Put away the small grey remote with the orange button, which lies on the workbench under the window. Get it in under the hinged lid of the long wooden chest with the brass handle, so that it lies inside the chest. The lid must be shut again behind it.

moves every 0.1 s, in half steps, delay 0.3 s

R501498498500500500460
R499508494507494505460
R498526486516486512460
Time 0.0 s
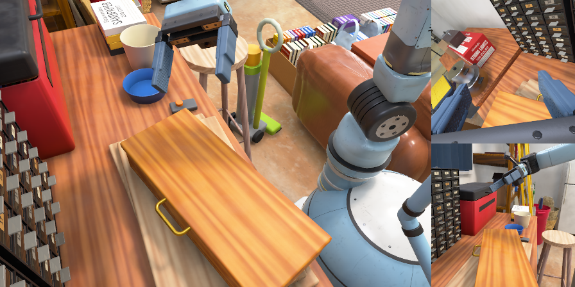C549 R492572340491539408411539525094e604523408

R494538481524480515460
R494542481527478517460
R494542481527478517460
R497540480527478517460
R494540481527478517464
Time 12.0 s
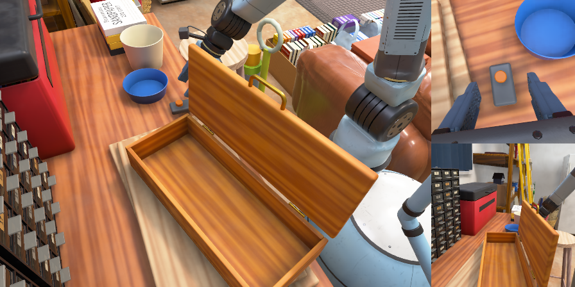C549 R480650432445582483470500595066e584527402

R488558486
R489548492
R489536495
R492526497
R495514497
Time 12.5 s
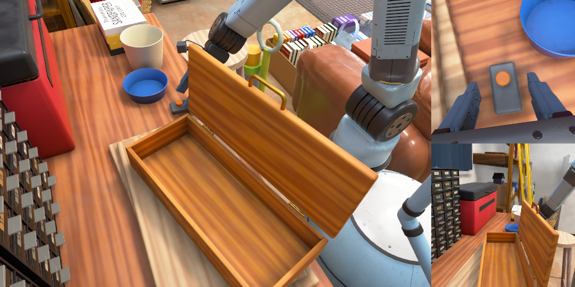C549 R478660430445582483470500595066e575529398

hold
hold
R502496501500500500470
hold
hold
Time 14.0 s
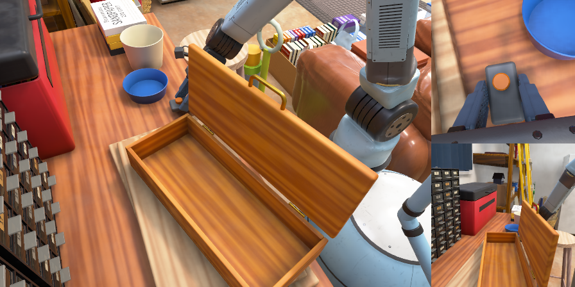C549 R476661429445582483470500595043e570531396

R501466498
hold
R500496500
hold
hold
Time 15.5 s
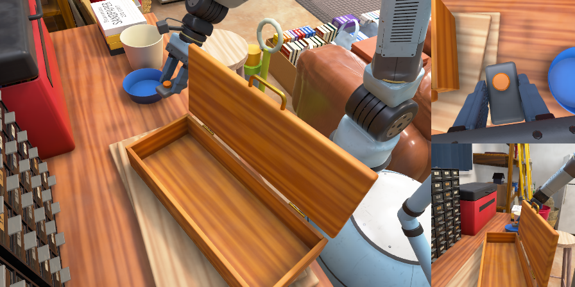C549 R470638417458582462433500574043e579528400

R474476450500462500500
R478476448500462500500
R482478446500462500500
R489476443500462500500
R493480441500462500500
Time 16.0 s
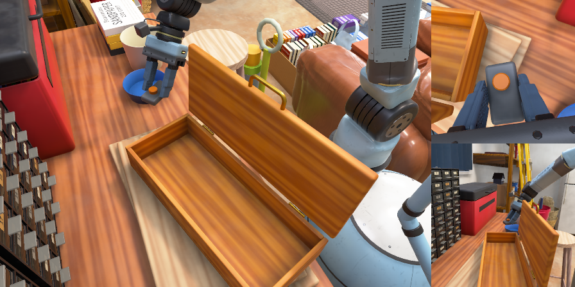C549 R463632404473582450412500547043e570531396

R500482441499460502500e478512482
R508484440497460500500
R517486441498462499500
R525490444500462500500
R531492443500462500500
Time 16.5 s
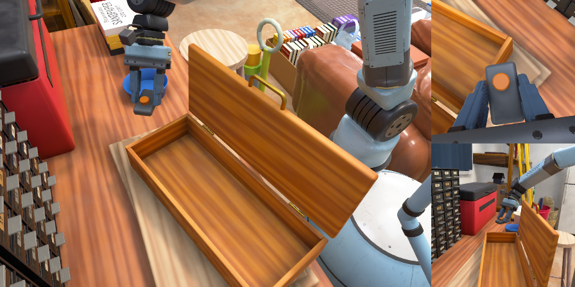C549 R461627389492582443401500513043e563534392

R536494449500462500500
R541498453500462500500
R544500455500462500500
R544504455500460500500e503502482
R544508455500460500500
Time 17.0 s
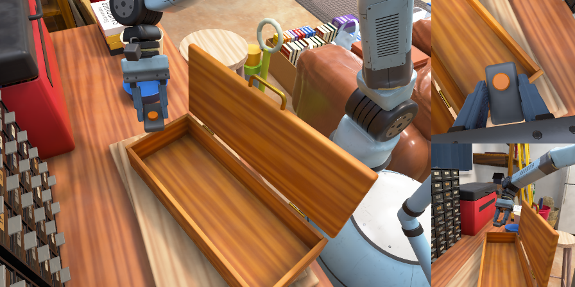C549 R469626375512582444402500478043e563535389

R543514457501462498500
R541520463500462500500
R539528466498462499500
R534536473500462500500
R526546477500464500500
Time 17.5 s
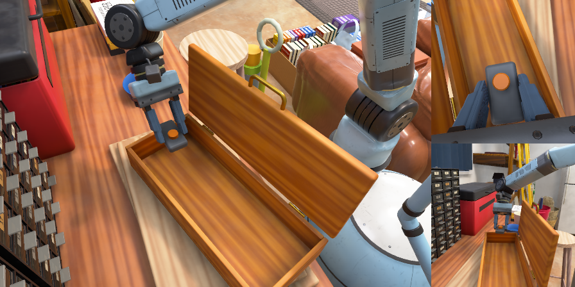C549 R480629364531582452416500446043e564535386

R518556486500474500500
R510564490500486500500e471520475
R505560496
R501552498
R500540503
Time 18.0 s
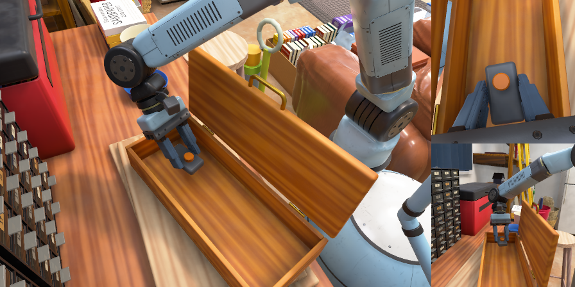C549 R487641358544582463435500424043e560538381

R500528500
R501516498
R501508498501500498514
hold
hold
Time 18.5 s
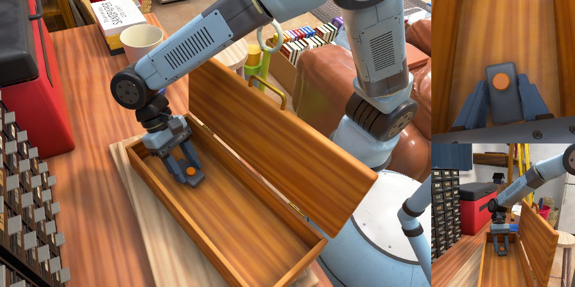C549 R487653358544582463436500423043e554542378

hold
hold
hold
hold
hold
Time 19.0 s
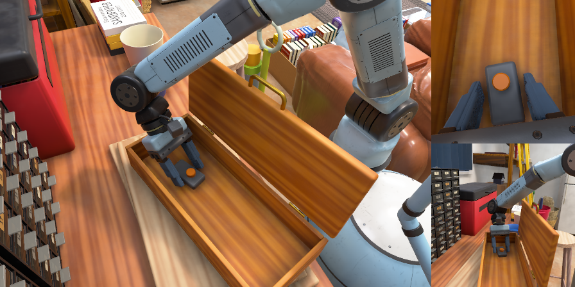C549 R487654358544582463436500423057e553543378

R500468500
R500438500499500502500
R498410499499504509500e550468519
R497400498500506514463
R500390500497510522500
R500390503496512527500
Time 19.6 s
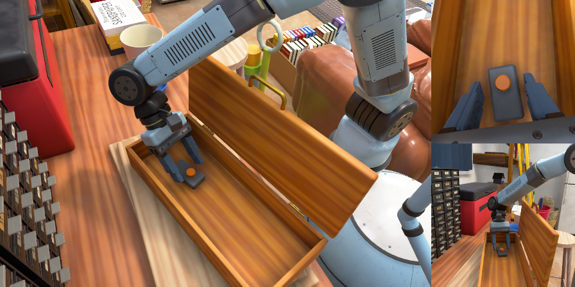C549 R488648358544582463436500423057e556541379

R505386506495514531500
R509388509497514532500
R518390516497514532500
R526394519497514532500
R535396527495514531500
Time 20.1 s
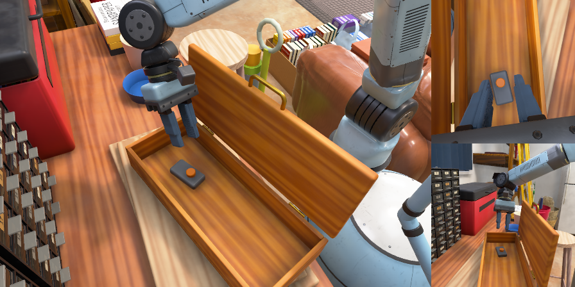C549 R487620358523588458431484429027e578529390

R542402530495514531500
R553408533497514532500e623498597
R562414534497514532500e626508602
R572424529495514531500e627518600
R581436521497514532500e632530591
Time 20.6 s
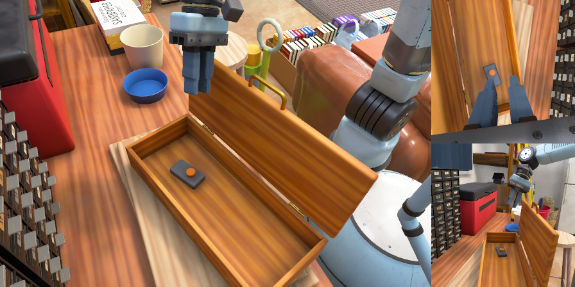C549 R495593364491588454430462440020e607523410

R591456506497514532500
R599476492497514532500
R598498479496514529500
R587512471496512529500
R547530465496512527500
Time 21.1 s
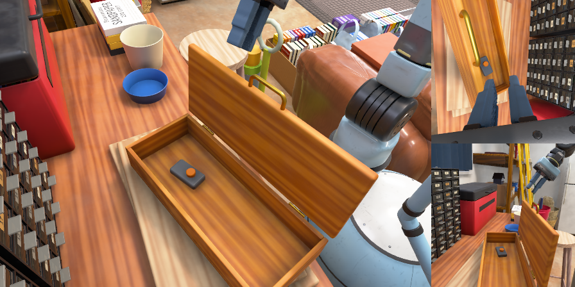C549 R514576370461580454437440450020e642528435

R510538465497510522500
R490528476499506512500
R496508492
hold
hold
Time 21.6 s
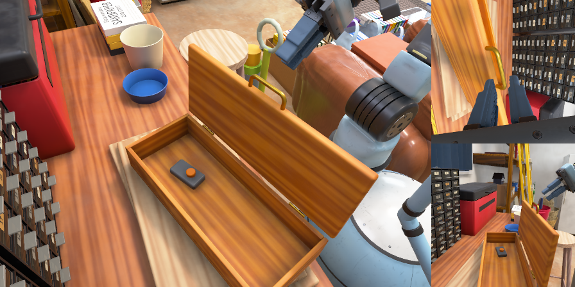C549 R530581363437565458449424459020e666538438

hold
R485512490e479490502
R472526480e462482495
R469530478e460480487
R476522483e469484485
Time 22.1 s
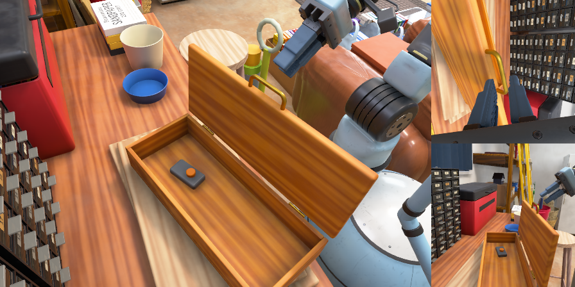C549 R530582362436564458450423459020e667538437

R479518488e474488489
R485514490e481490492
Re491496496
hold
R500498500
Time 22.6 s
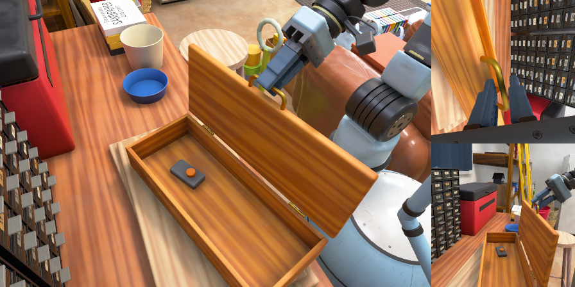C549 R523589358436564458450424459020e658533434

R500498500500500500486
R500498500
hold
hold
R498498499500500500500
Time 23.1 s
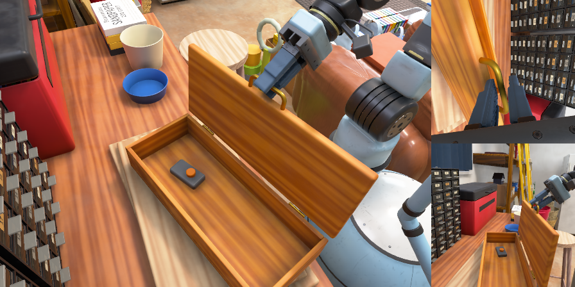C549 R522589357436564458450423459014e656532433

R491498491500500497500
R478498482502500494500
R465500470507502490500
R452504461509502487500
R440512450512502484500
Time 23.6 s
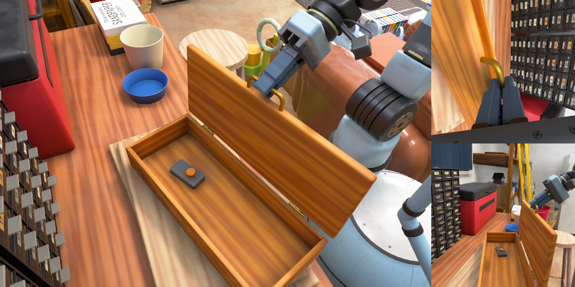C549 R521589356436565458450424458008e655532433

R430520443513502482500
R426530438514502480500
R428540439514502480500
R432550444516502482500
R437558448516502482500
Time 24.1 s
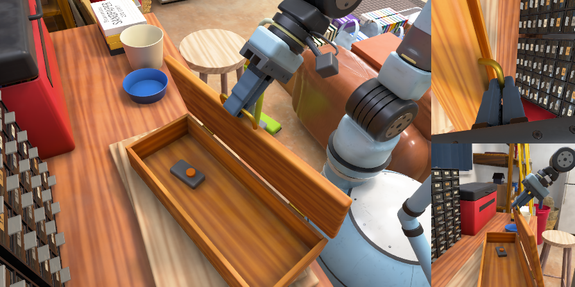C549 R507592344446577466441436450008e636525419

R442566451514504480500
R446574455514504480500
R452580461516502482500
R458584465516502482500
R468584472514504480500e411526446
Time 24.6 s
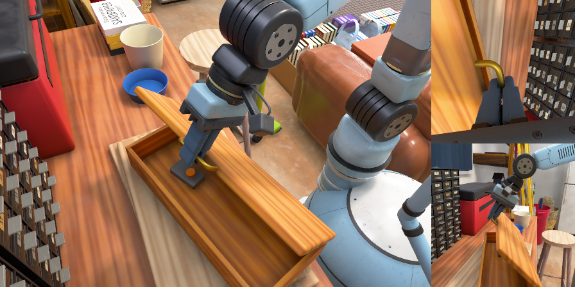C549 R490606330460589478432455442008e606523403

R476580478513502482500
R482572484512502486500
R488564489511502488500
R493554493508502489500
R496544495506502492500
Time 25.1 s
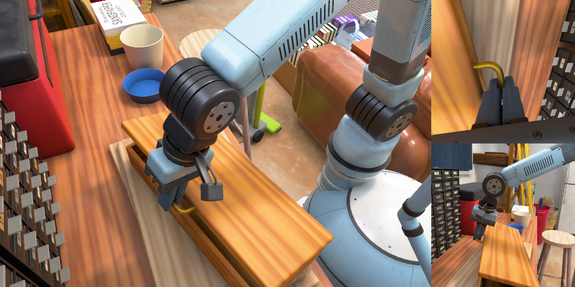C549 R480628323475596490426474437008e580529390

R498532496505502493500
R500522497503502495500
R501516498
R501508498503502500512
hold
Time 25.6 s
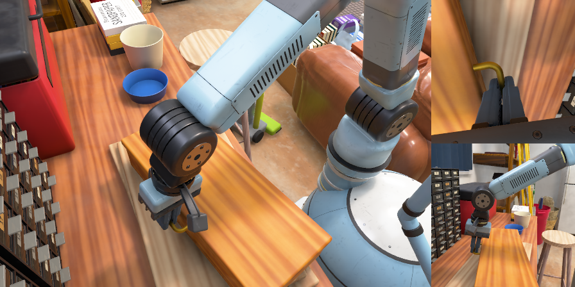C549 R479641321483599497425485436008e569534383

R501502498500502500500
hold
hold
hold
R504474501
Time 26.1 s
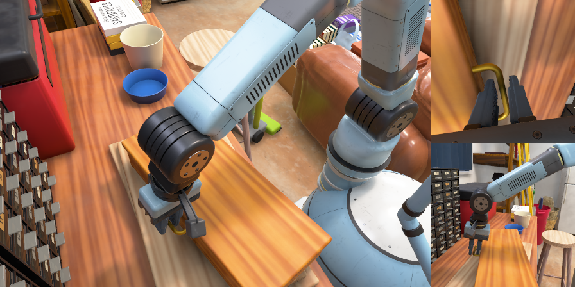C549 R479642321484599498424486436019e567535382

R509448501498500503500
R515430503491498513500
R515430506484498523540
R519428508479498529540
R522432511478498528540
R527434514478496528540
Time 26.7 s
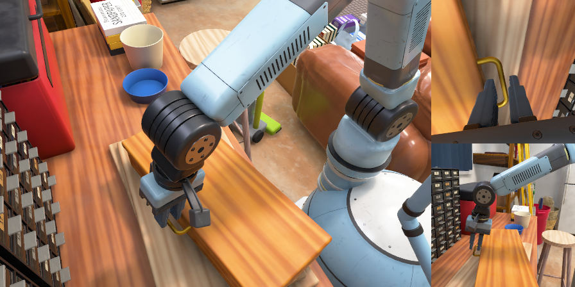C549 R480634321480598495425482437020e573532385

R527436517479496529540
R527436517479498529540
R526444516480498525540
R517464510490498515534
R506486502497500505500
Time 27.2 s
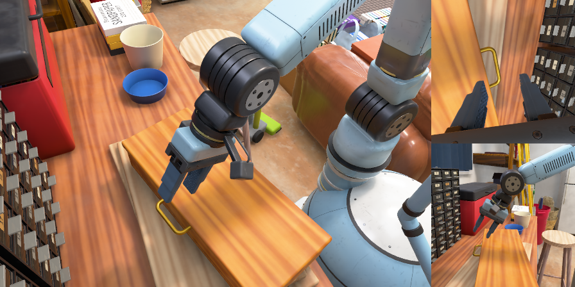C549 R486617325457587476435451441051e596524398

hold
hold
hold
hold
hold
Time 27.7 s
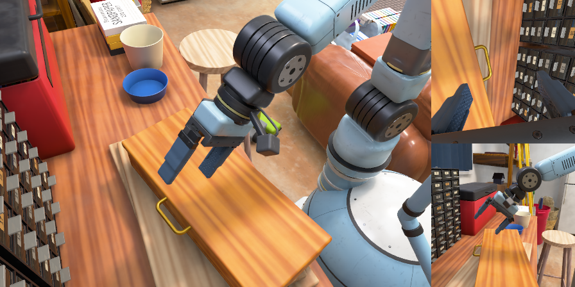C549 R489609327447579468442439446094e606523404

hold
hold
hold
hold
hold
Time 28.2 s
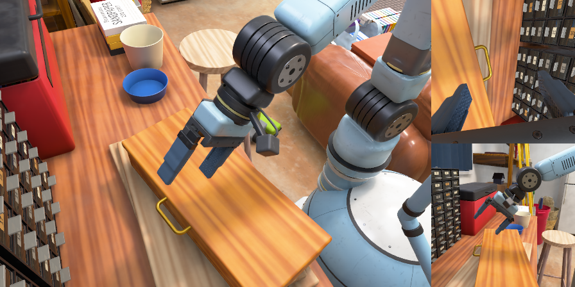C549 R489609327447579468442439446094e606523404

hold
hold
hold
hold
hold
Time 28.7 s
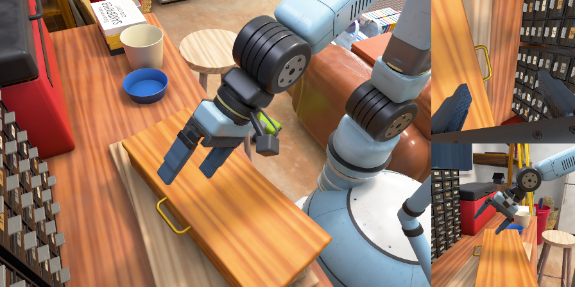C549 R489609327447579468442439446094e606523404

done
